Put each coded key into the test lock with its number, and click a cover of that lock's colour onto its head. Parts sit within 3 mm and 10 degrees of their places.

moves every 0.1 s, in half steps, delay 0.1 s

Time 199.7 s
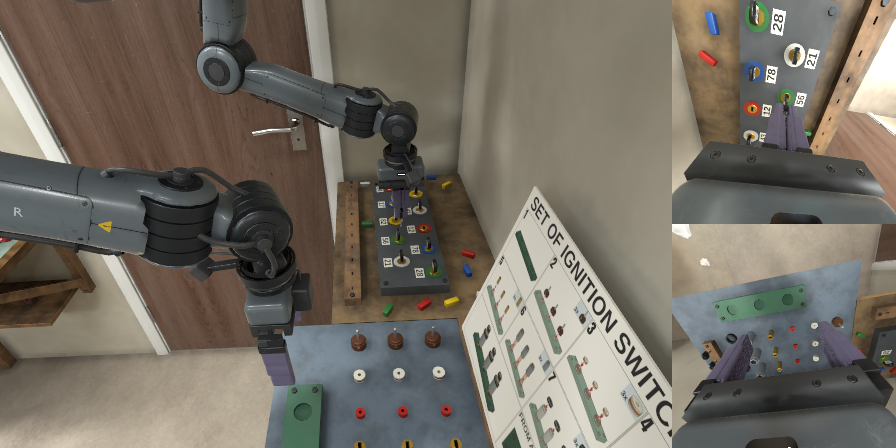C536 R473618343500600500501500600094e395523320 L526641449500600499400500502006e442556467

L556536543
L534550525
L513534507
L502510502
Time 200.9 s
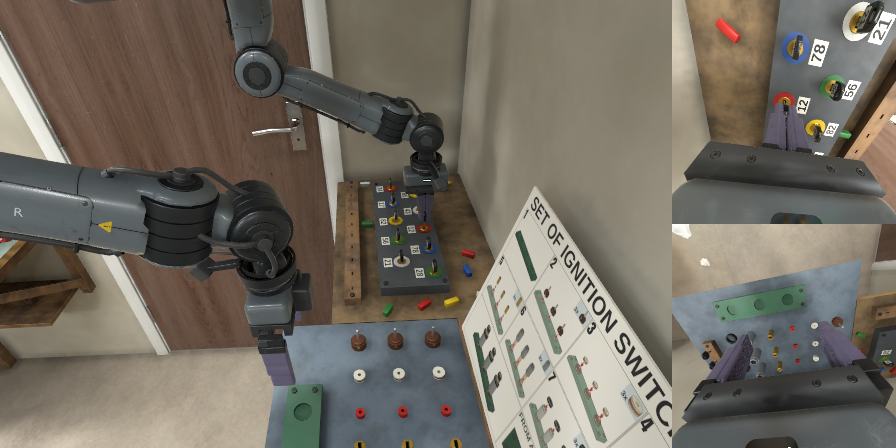C536 R473618343500600500501500600094e395523320 L539654459500600500400500502006e458558466

L500524500
L500514500
hold
hold
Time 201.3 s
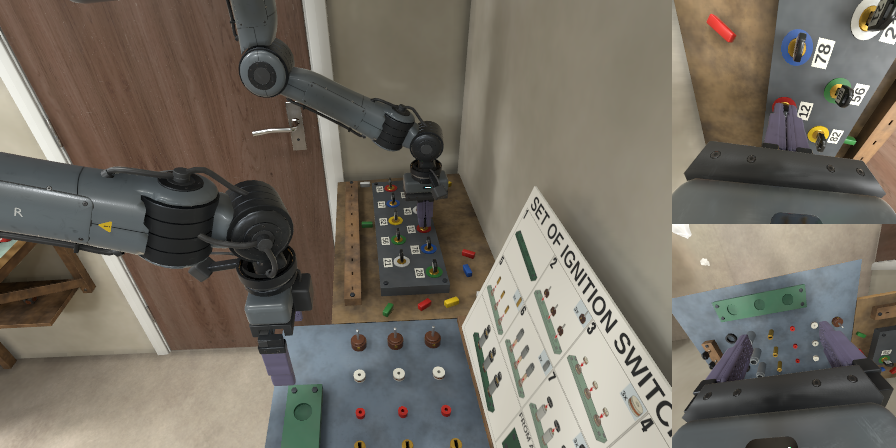C536 R473618343500600500501500600094e395523320 L539658459500600500400500502006e461558466

hold
hold
L498502498
hold
hold
L498504498500500500515
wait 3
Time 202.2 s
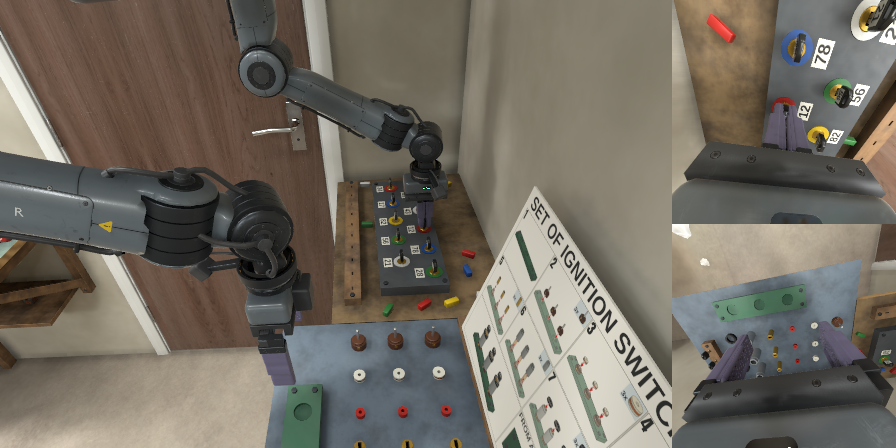C536 R473618343500600500501500600094e395523320 L539658459501600500400501502006e460558466

hold
L500500500
L500478502500502500500
L498444502500504500500
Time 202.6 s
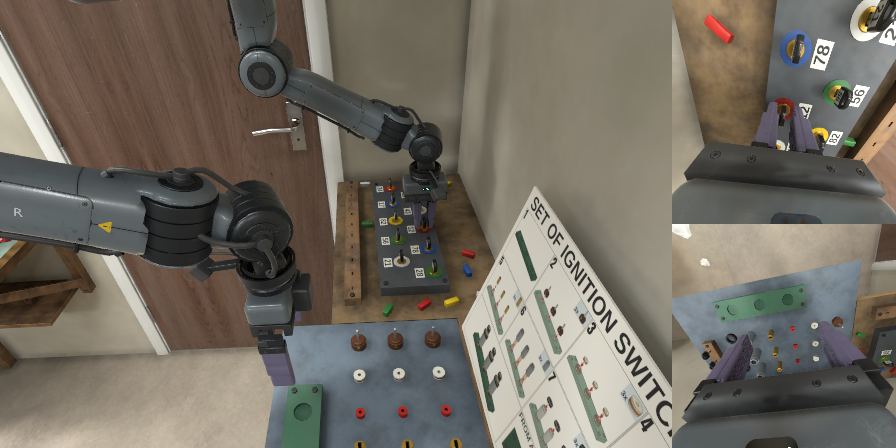C536 R473618343500600500501500600094e395524320 L539658459500600500400500502021e460558466

L490440505500518500500
L481464508500542500500
L473486512500558502500
L471496515500562502500
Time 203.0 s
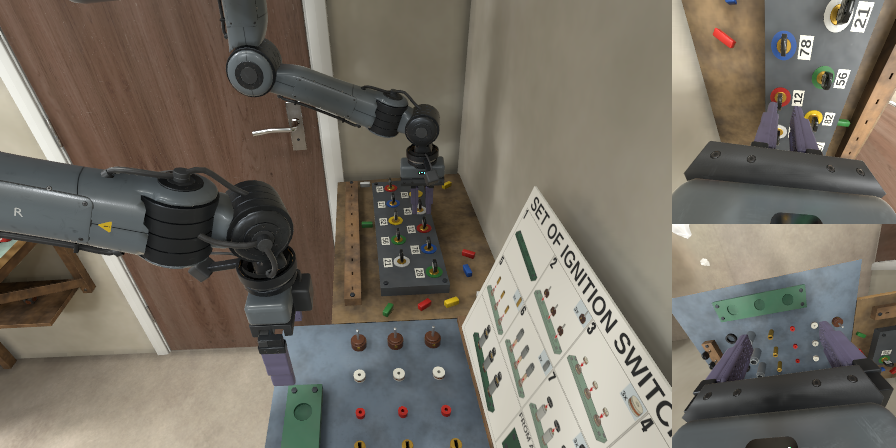C536 R473618343500600500501500600094e395523320 L537648460501600500402501519021e453558469

L471500513500562500500e484492542
L471502513500562500500
L471502515500562500500
L471500513498562500500
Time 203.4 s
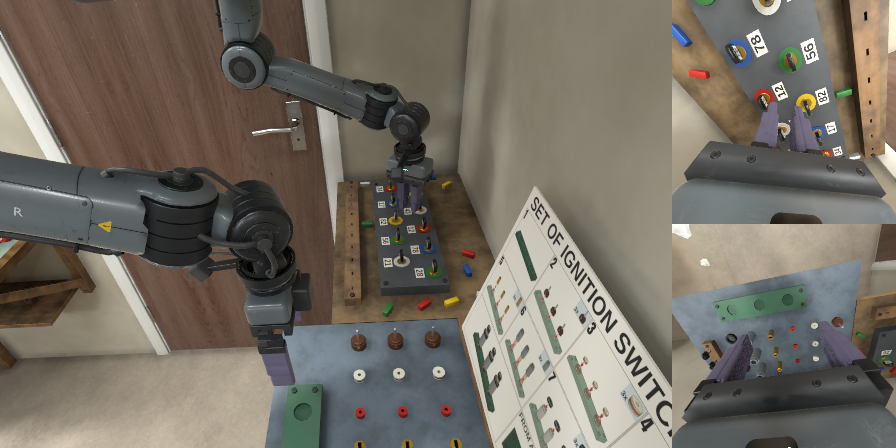C536 R473618343500600500501500600094e395523320 L530648463500600501422500563021e450556478

L469500513498562500500
L471500513500562500500
L471500513500562502500
L471500513500562502500
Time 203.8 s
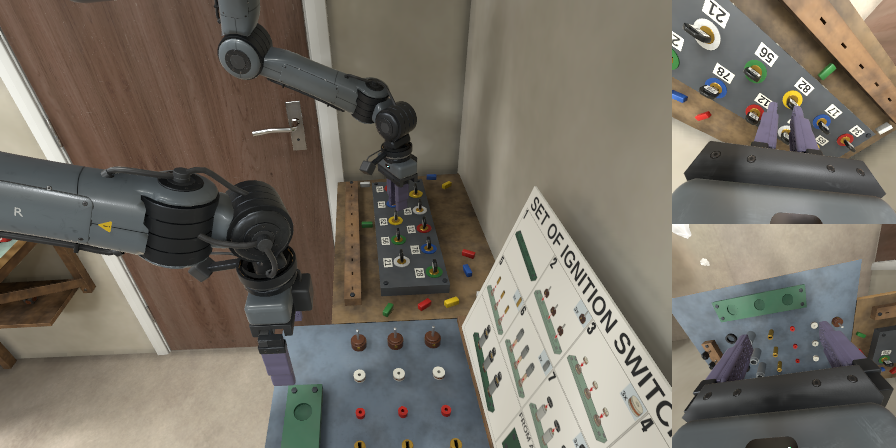C536 R473618343500600500501500600094e395523320 L523648465501600500461500592021e447553487

L459500518500556500500e495476561
L438500527500548500500
L431514532500534500500
L440540525
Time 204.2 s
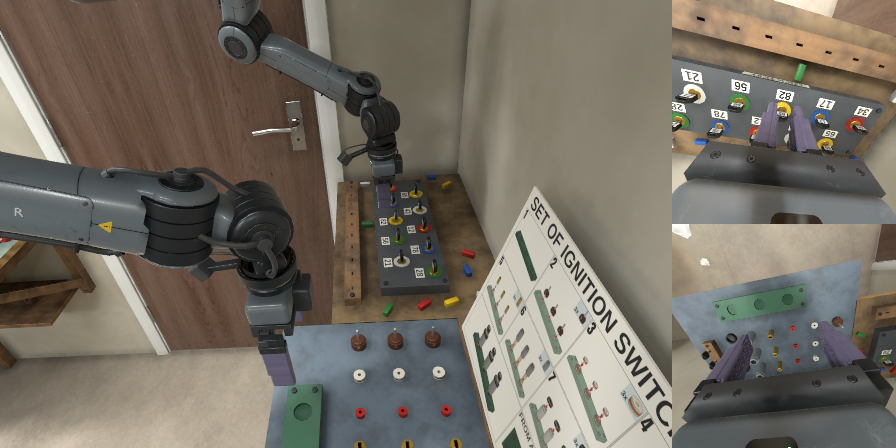C536 R473618343500600500501500600094e395523320 L513647470500600501503499600021e445548500

L463554515498502500500
L484556505
L498542502
L500518500
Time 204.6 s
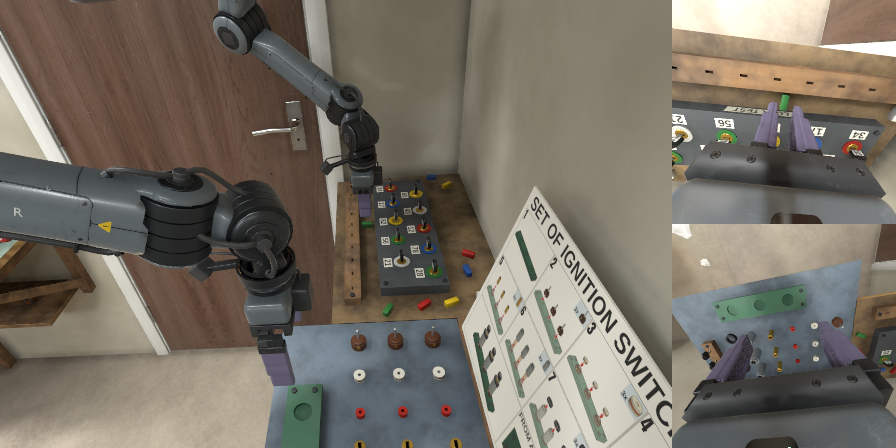C536 R473618343500600500501500600094e395523320 L504658474500600500510500600021e444546504

hold
hold
L500500500
L500510500
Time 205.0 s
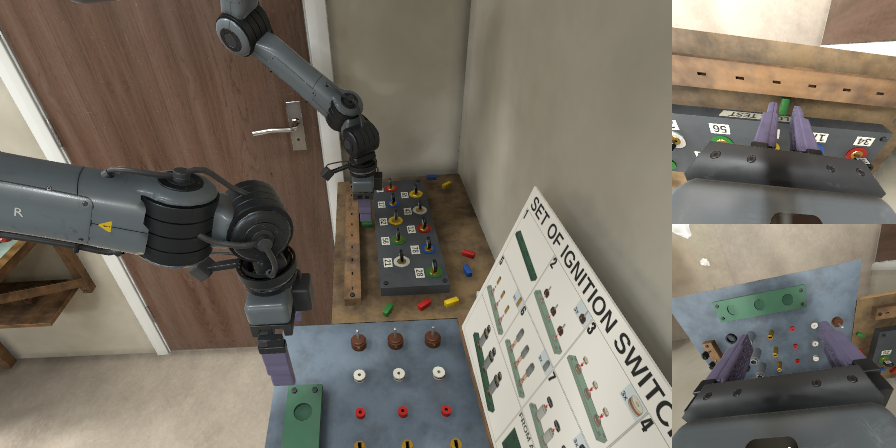C536 R473618343500600500501500600094e395523320 L504660474500600500510500600021e445546503

L500524500
L502532498
L502532500
L500522500
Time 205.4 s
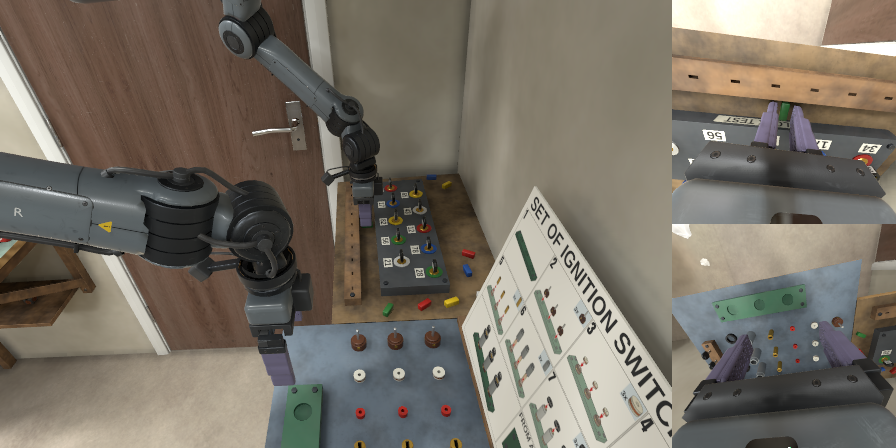C536 R473618343500600500501500600094e395523320 L504665474500600500510500600021e447548502

L500510500
hold
hold
L500498500500500500479
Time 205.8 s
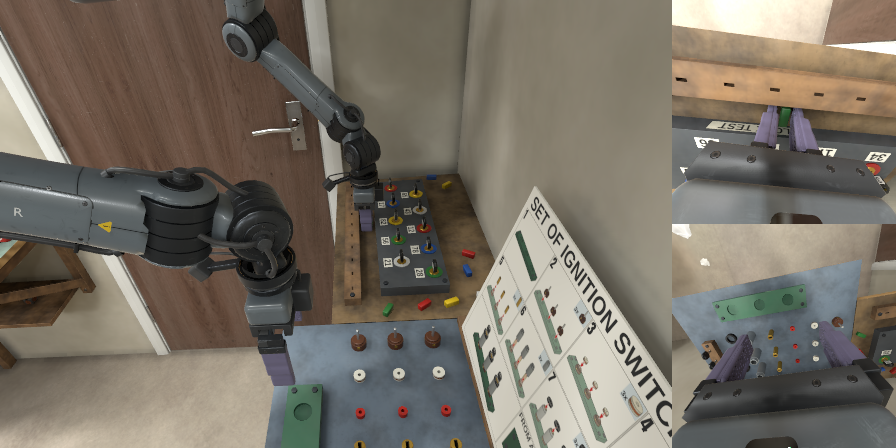C536 R473618343500600500501500600094e395523320 L505668474500600500510500600021e449549500

hold
hold
hold
hold
hold
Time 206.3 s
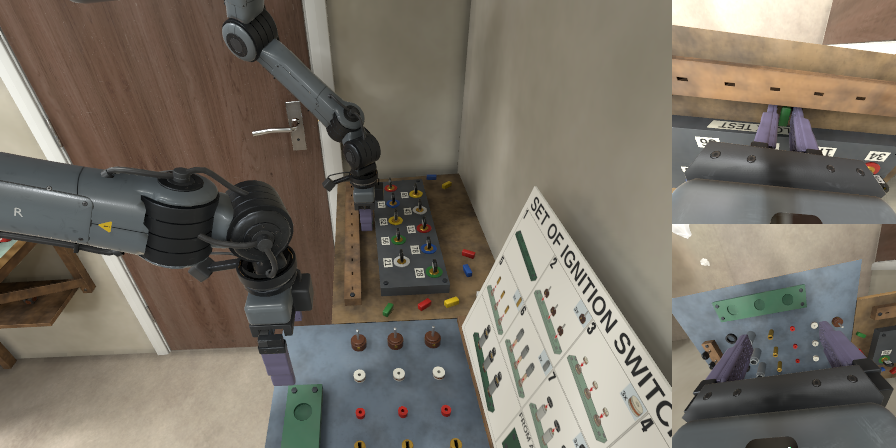C536 R473618343500600500501500600094e395523320 L505668474500600500510500600020e448548500

hold
hold
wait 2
L500468500
L500434498500498500500
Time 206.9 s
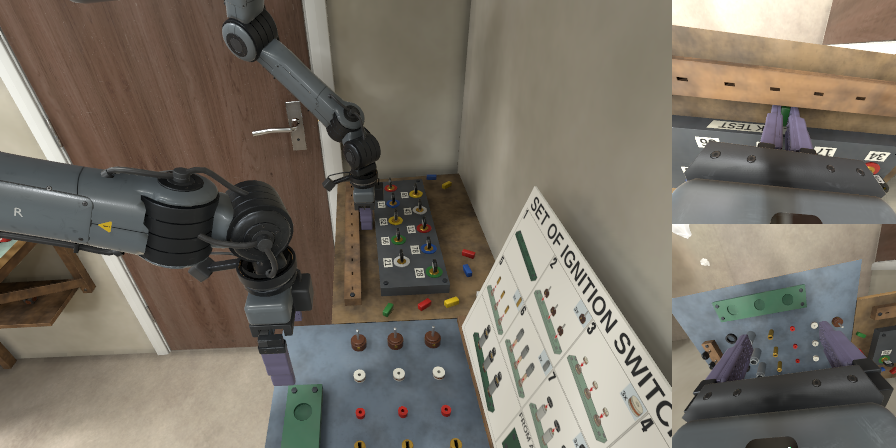C536 R473618342500600500501500600094e395523320 L505665473500600500510500600011e447548501

L505422493500484500500
L513428483500468500500
L516454475500454500500
L519484470500444502500
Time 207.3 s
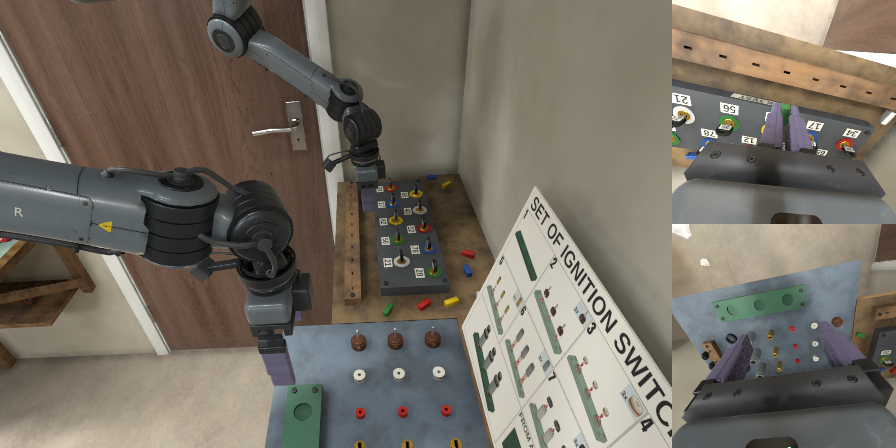C536 R473618343500600500501500600094e395523320 L507651471501600500493500600011e440546502

L521498468500442500500
L523500470500442500500
L522500472500442500500
L521498470500442500500
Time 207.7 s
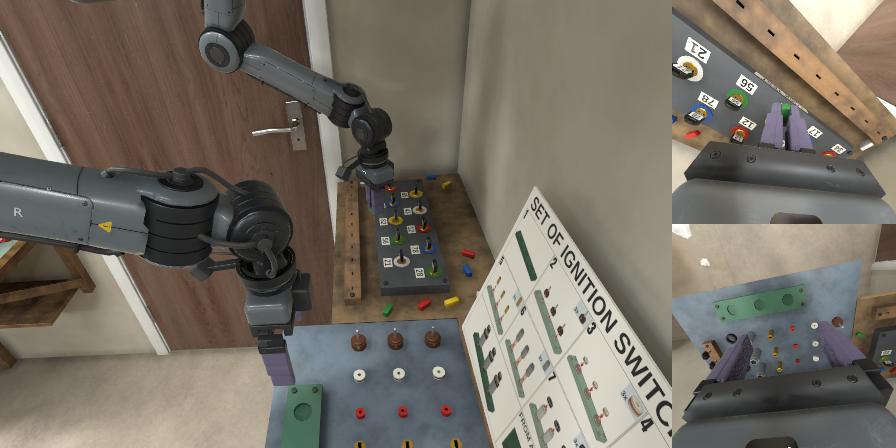C536 R473618343500600500501500600094e395523320 L511650465500600499450500587011e438550489

L521498468502442500500e504512459
L521500468502442500500e507510463
L521500470500444500500e507510461
L521500470500444498500e509508461
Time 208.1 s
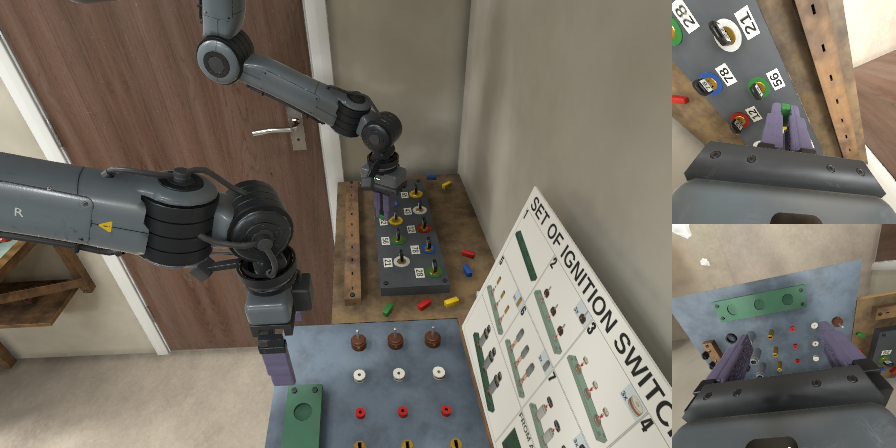C536 R473618343500600500501500600094e395523320 L516650458500600500417500556011e438553479

L522500472500442498500e511508461
L519502470500444500500
L518508474500452500500
L514512481500462500500
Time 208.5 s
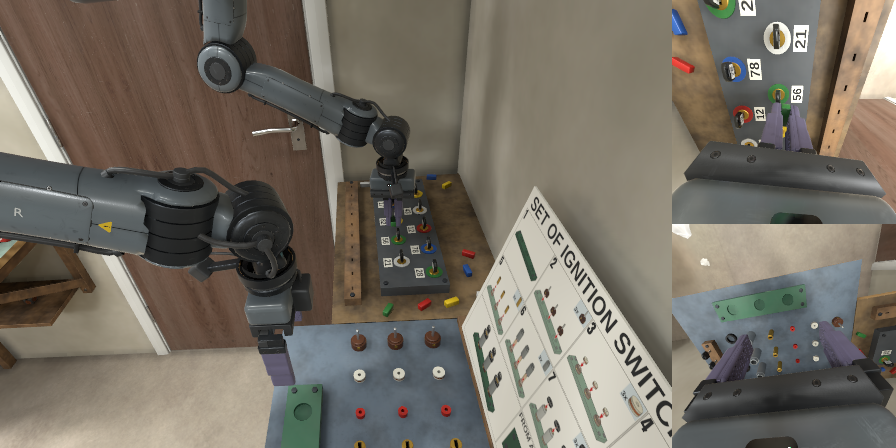C536 R473618343500600500501500600094e395523320 L521650451500600499401500516011e441555470

L507508489502478500500
hold
hold
hold
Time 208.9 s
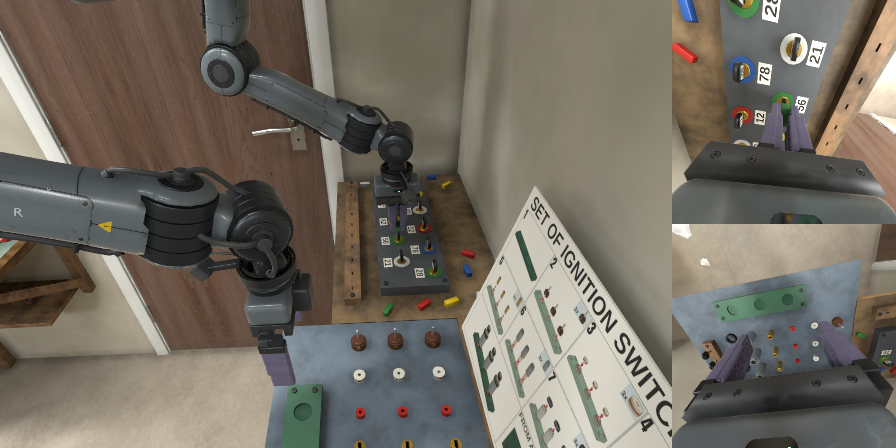C536 R473618343500600500501500600094e395523320 L522652449500600500400500502011e443556466

hold
L502508502
L502518502
L502520500
L500518498
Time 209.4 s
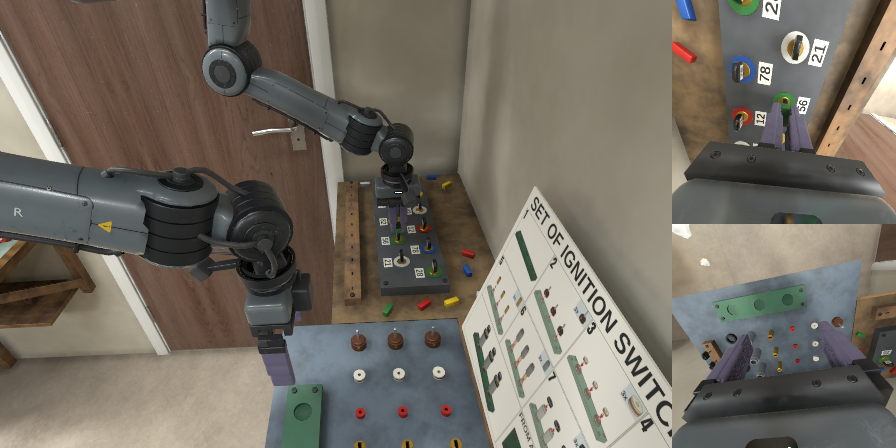C536 R473618343500600500501500600094e395523320 L522654449500600500400500502011e444556466

L498518500
L496520498
L496520498
L496516498
